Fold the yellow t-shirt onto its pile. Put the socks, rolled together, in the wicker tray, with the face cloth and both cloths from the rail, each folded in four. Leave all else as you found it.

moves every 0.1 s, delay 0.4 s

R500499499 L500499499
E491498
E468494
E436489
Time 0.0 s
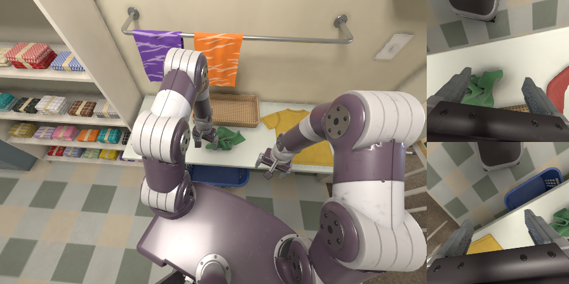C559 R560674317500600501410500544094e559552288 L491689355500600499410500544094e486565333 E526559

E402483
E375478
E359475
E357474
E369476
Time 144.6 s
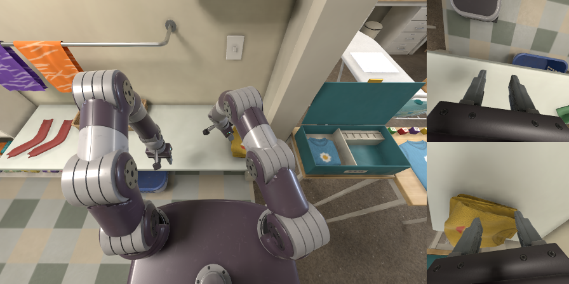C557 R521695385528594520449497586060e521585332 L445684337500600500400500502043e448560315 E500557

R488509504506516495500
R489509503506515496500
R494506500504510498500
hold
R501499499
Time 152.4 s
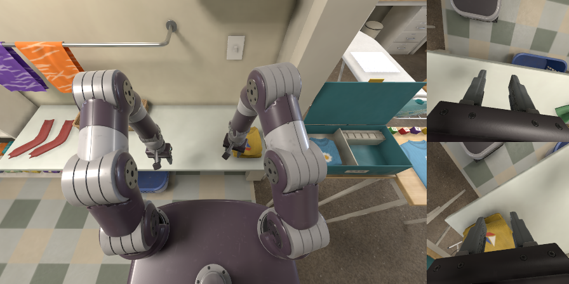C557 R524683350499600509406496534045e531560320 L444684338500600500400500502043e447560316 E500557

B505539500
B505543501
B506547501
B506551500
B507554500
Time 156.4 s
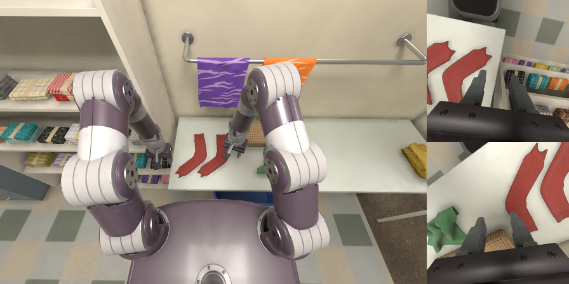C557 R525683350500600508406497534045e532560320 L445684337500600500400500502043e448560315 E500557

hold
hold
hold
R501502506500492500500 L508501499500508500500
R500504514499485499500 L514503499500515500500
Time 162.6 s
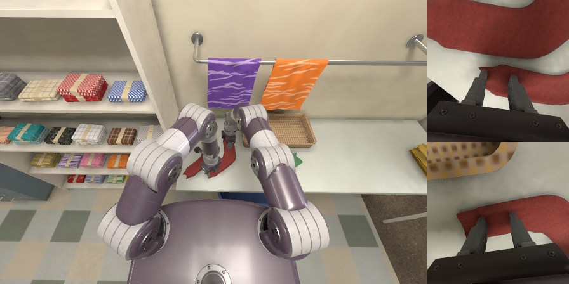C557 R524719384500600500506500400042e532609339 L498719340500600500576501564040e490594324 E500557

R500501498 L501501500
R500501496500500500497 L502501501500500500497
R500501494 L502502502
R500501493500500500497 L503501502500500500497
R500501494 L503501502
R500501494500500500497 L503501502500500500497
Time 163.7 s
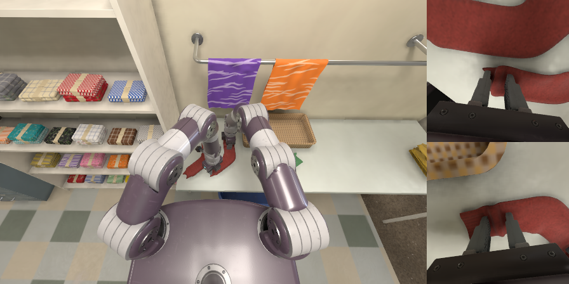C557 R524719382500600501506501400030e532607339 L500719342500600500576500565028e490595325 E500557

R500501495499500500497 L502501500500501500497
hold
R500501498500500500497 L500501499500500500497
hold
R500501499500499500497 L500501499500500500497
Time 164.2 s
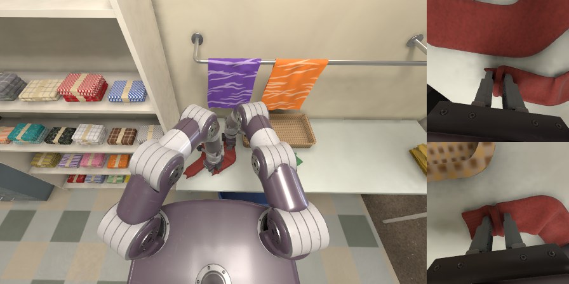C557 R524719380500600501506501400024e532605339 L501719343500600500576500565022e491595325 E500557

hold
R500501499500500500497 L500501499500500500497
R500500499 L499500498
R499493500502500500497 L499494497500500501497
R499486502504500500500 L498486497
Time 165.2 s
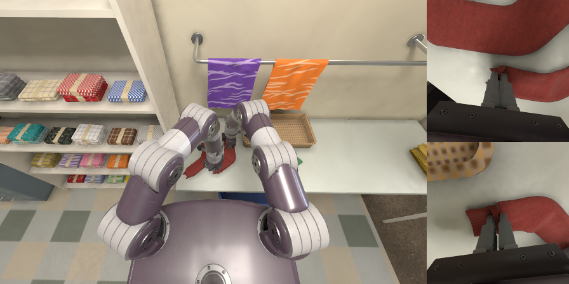C557 R524716380500600503506503400011e532602338 L501717342499600500577500564004e491592323 E500557

R487498502 L485497499500498500506
R479498501500499499500 L479498499500498500500
R471498500500498499506 L473498499500498501500
R466498501 L469499499500498501500
R464498501501498500500 L468499499500498500500
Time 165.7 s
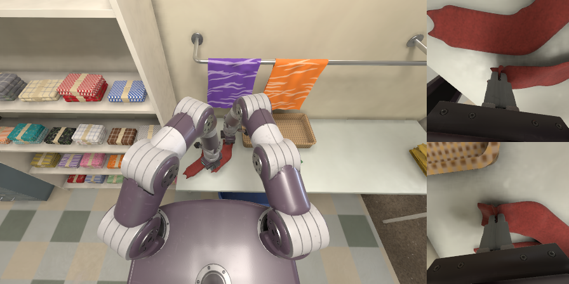C557 R521710382500599512507512401004e530595337 L498711342500600500576500565003e488586323 E500557

R465499500500498500500 L469499500500498500500
R467499500500498500500 L471499499500498501500
R473499500500498501500 L476499499500498501500
R480499500500498501500 L482499499
R488502499498499500500 L489501500
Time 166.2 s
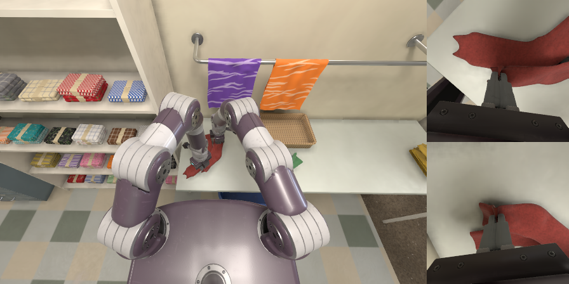C557 R507710383501599512510512401004e521598335 L484710342500600500574500567004e479585326 E500557

R493504499497500500500 L493504500
R496507498495500500500 L495507500
R497510497495500501500 L496510499
R498512498495500501500 L497512499
R499512498495500500500 L498512499
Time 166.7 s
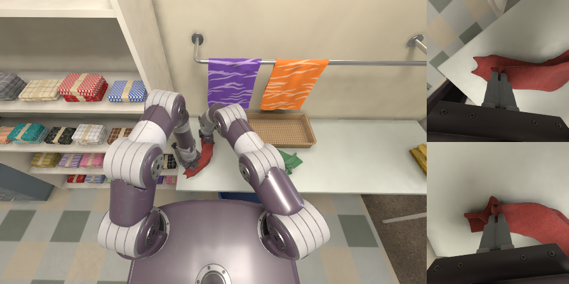C557 R494710383500599510513510401004e514603333 L473710342500600500572500569004e470584328 E500557

R499508498497500500500 L500508499
hold
hold
hold
L500499499500499500500
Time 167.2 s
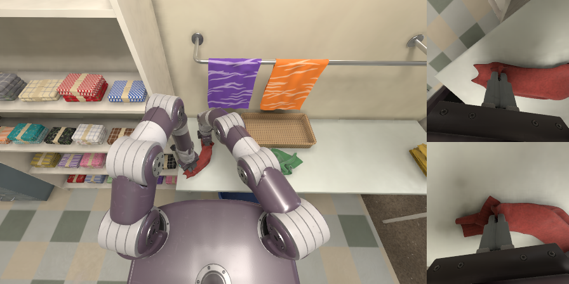C557 R492716382500600501513501401004e514614333 L471716342500600500572501569004e469590330 E500557

hold
R501500499
hold
hold
R501499499
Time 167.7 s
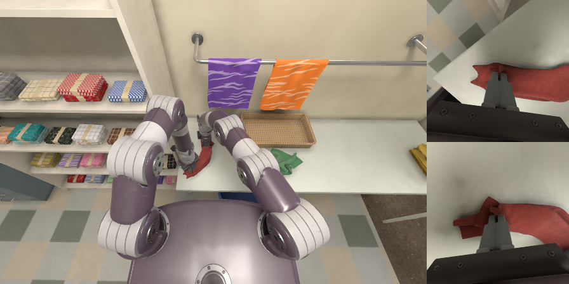C557 R491717382500600500513500401004e514615333 L471717342500600500572500569004e469590330 E500557

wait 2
R501503499 L500503499
R501505500500500500510 L500506499500500500510
R500504501500500500508 L499505498500500500508
R500502502500500500507 L498501497500500500506
R500501503 L497500496
R500502504500500500508 L497500496500500500508
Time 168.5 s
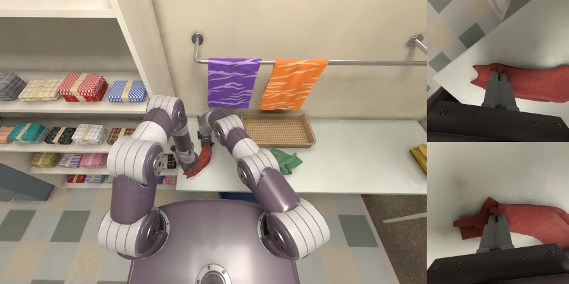C557 R492717382500600500513500401004e515616333 L471717342500600500572500570004e469591330 E500557

R500501504 L497500495
R500501504500500500508 L497500496500500500508
R500502503 L497500496
R500501503500500500508 L497500496500500500507
R500501504 L496500495
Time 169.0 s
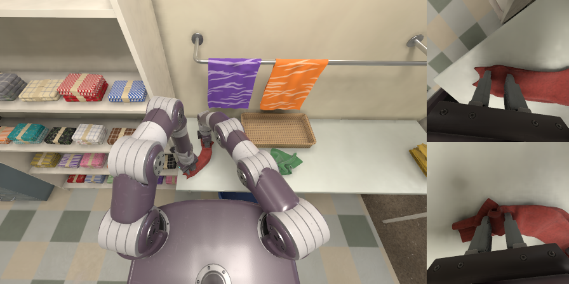C557 R491718384500600500513500401026e515620333 L469718341500600500572500570027e468592331 E500557

R500500503e502511498 L497500496e497502493
L498500497
hold
hold
R501501500
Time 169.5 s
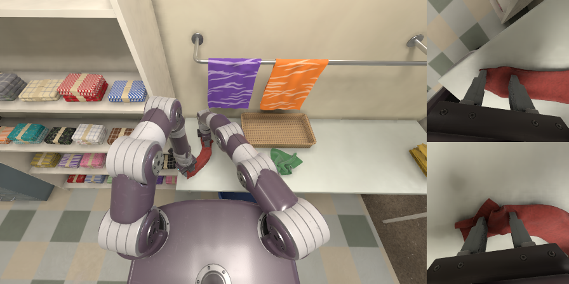C557 R491718387500600500514500401042e516625333 L468719339500600500572500570042e467592331 E500557

hold
hold
hold
R500494499504502500500 L500494499
R501487498507503500503 L501490500
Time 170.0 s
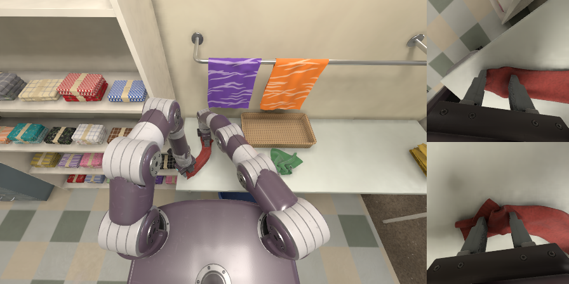C557 R491718387500600499514499401042e516626333 L467718339500600500572500570042e466591329 E500557

R502482496508503500500 L505492504
R502481495508503500500 L509498508
R503482495508503501500 L508503506
R504484495508503501504 L504505502
R503486494506505502500 L501506500
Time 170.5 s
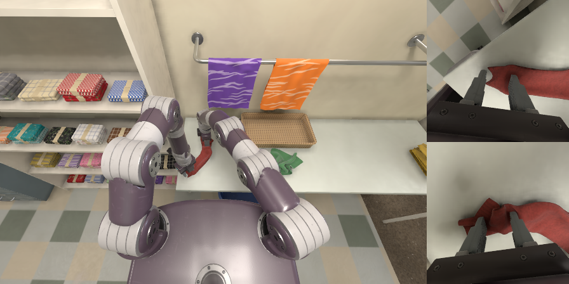C557 R491715387500600506511506401045e515617333 L468716338500600500572500570042e466589328 E500557

R503487494504508504500 L500506499500500500497
R504488493504509506500 L501503500
R505488493504510506504 L502502500500500500497
R506488493504510506500 L502502501
R507489493504509506500 L502501501500500500497
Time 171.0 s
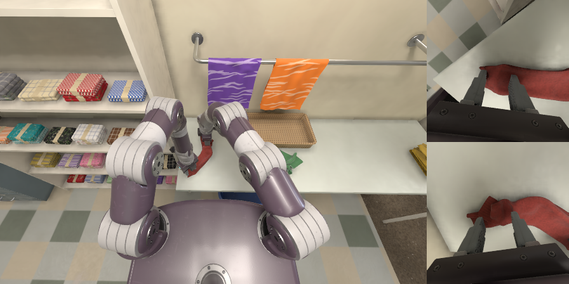C557 R493707385498598519502519402049e514599332 L470718341500600500572500570042e468591330 E500557

R509489494504509506500 L502502501
R510489493504510506504 L502502501500500501497
R510489492504510506500 L502501501
R511489491504509506500 L502501500500500500497
R512490490504509505500 L503502501
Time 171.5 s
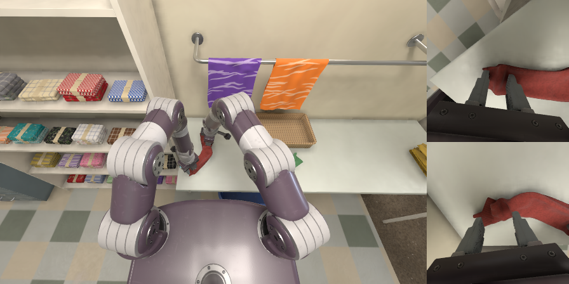C557 R496701382492596528482526405053e517589330 L471718342500600500572500570033e469592330 E500557

R513491489504510505505 L503502501500500500497
R514492488503510506500 L503501501
R515493488503509506500 L502501501500500500497
R516494488504509506500 L502502501
R517494488504510505504 L501501500500500500497
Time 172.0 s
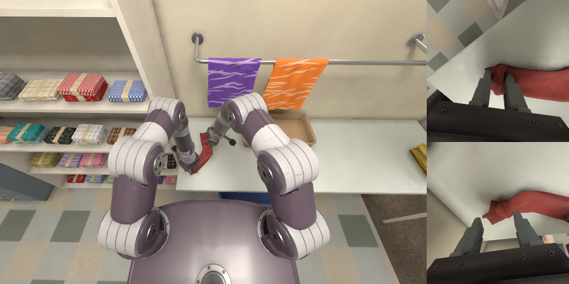C557 R501695379487592538463531412062e523583323 L472718343500600500572500570024e469592330 E500557

R518494488503510505500 L501501500
R517495488503509505500 L500502499500500501497
R510497492502505504500
L500501498500500500497
R500500499
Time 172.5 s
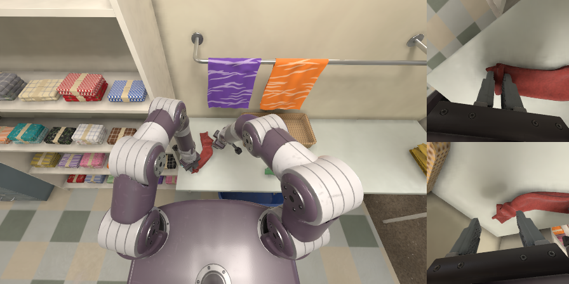C557 R509691374484587547445531423066e532585308 L472718344500600500572500570018e470592330 E500557

L499502499499500500497
hold
R500499498500500500503 L500502498500500500497
R505498495501503502500e502496499
R513496491503507504500 L499502498500500500497
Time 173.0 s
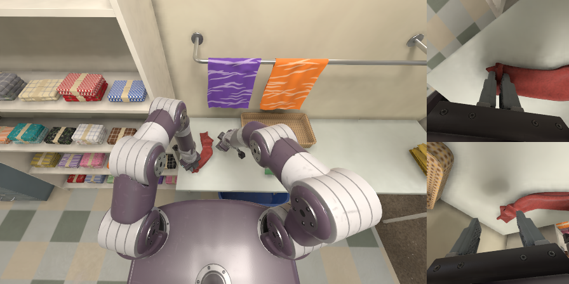C557 R513690371483585550438530427066e536586301 L473718344500600501572500570009e470592330 E500557

R519495489505510506500
R521496488505510505500
R514497492503507503500
R505498496
L499502498499500500506
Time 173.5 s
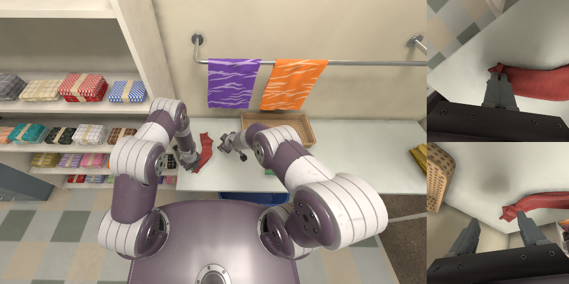C557 R517689369482583553433529432069e537585299 L473719344500600501572499570004e470593330 E500557

hold
hold
hold
L500496498500499501500
L500491499500498500500
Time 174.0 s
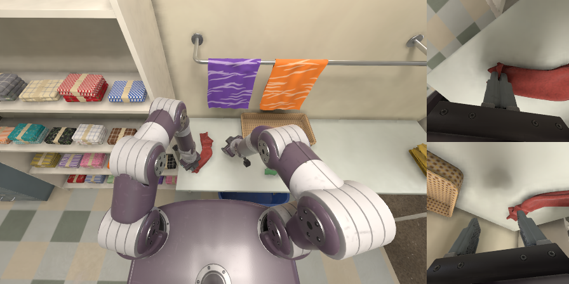C557 R521688366484581557426529439069e539582298 L472719344500600500572500570004e470593331 E500557

L501486500500497500500
L501483501500496500500
L502482501501494500500
L503481502502492500500
L504479503503490500500
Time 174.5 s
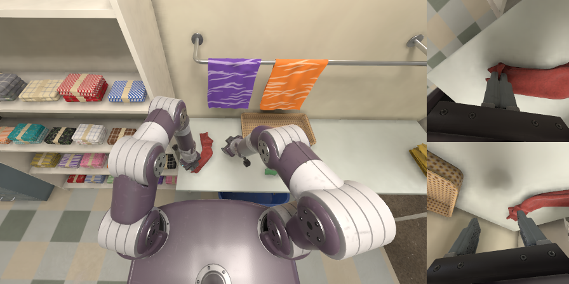C557 R521688366484581557426529439069e539582298 L473716344500600500570500571004e470591330 E500557

L505478505503490499500
L505476506503490499500
L506475506502490499500
L507473507502490500500
L507474507503491500500
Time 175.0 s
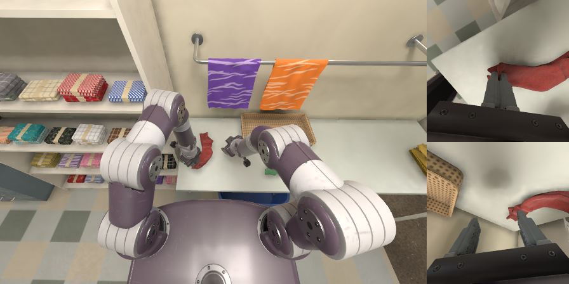C557 R521688366484581557426529439069e539582298 L474706346500600504560497580004e470582327 E500557

Re499497507 L504483504502494500500e501490492
hold
hold
hold
hold
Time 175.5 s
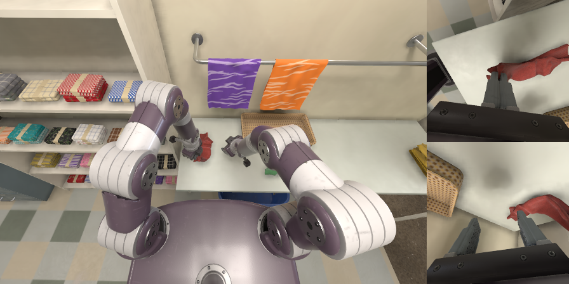C557 R521688366484581557426529439069e539582298 L477694350500600509545492589004e471572321 E500557

R500499499
L500498499
L502488501501497498500
L505477504503495496500
L507470504504494495500
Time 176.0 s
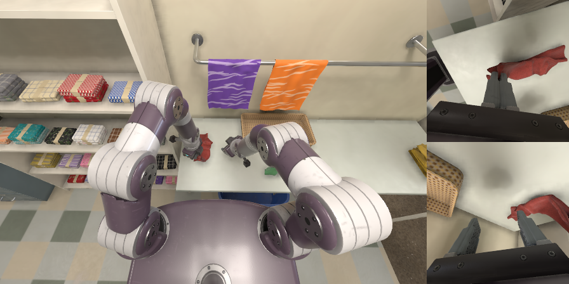C557 R521689366484581557426529439069e539582299 L477694350499600509545492589004e471571320 E500557

L507469504504493495500
L506470503503493495500
L506470504503493496500
L506470504503493496500
L505470503503493495500
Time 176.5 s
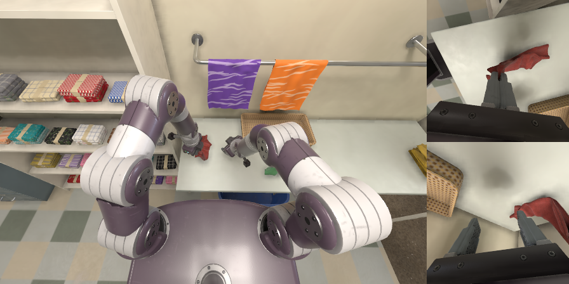C557 R521689366484581557426529439069e539582299 L480684352504599514537486592004e470565316 E500557

L505470501504493495500
L505470501504493495500
L504470501504495496500
L504470501505497496500
L504470500505497496500
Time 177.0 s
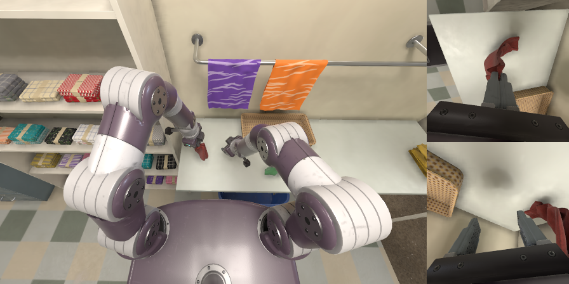C557 R521689366484581557426529439069e539582299 L482668354510597521524477595004e467554307 E500557

L504470500505497496500
L504471501505498496500
L504471501505498496500
L503470500506498496500
L503470500506497495500
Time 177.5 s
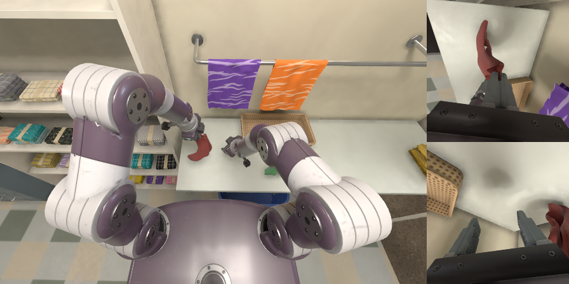C557 R521689366484581557426529439069e539582300 L485653355515594530514468594004e464545296 E500557

L503470500505497496500
L503470500505498496500
L503470501506498496500
L502472500505497496500
L501482499503498497500
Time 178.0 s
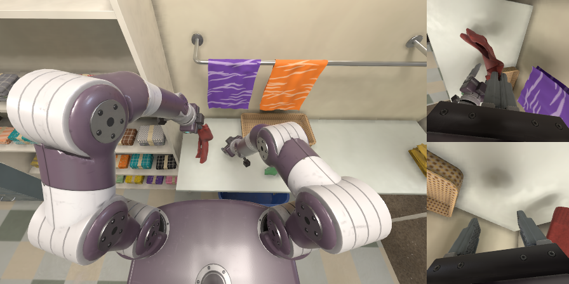C557 R521689367484581557426529439069e539582300 L487637356521589541506457590004e461539284 E500557

hold
L500499500
hold
hold
hold
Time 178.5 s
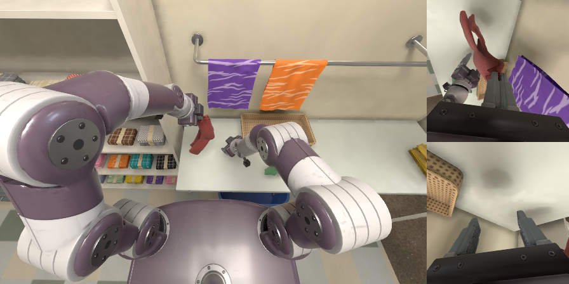C557 R521689367484581557426529439069e539582300 L488625356524584548500450587004e458536274 E500557

hold
hold
hold
hold
hold
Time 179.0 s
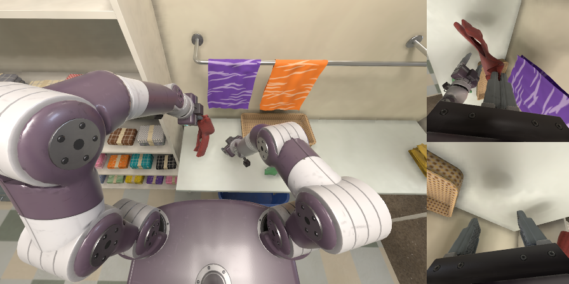C557 R521689367484581557426529439069e539582300 L488625356524584548501450587004e458536274 E500557

hold
hold
hold
hold
hold
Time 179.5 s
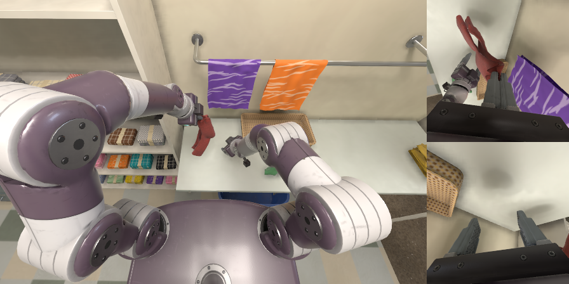C557 R521689367484581557426529439069e539582300 L488625356524584548501450587004e458536274 E500557

hold
hold
hold
hold
hold
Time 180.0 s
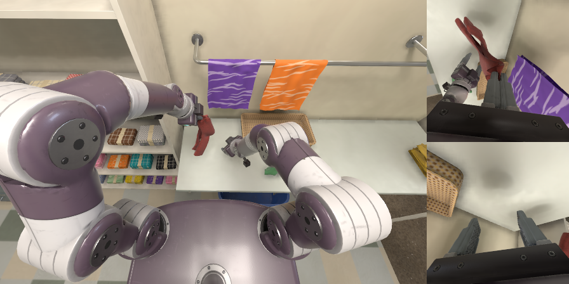C557 R521689367484581557426529439069e539582300 L488625356524584548501450587004e458536274 E500557

hold
hold
hold
hold
hold
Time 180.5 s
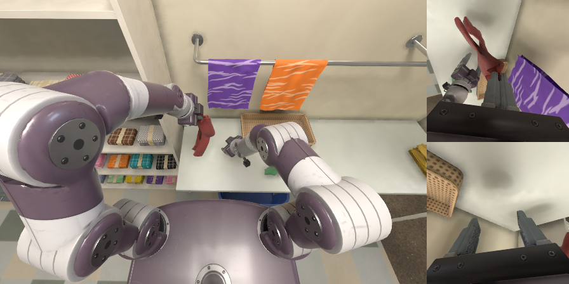C557 R521689367484581557426529439069e539582300 L488625356524584548501450587004e458536274 E500557

hold
hold
hold
hold
hold
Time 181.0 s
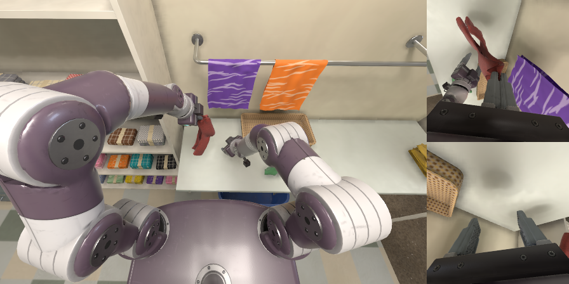C557 R521689367484581557426529439069e539582300 L488625356524584548501450587004e458536274 E500557

hold
hold
hold
hold
hold
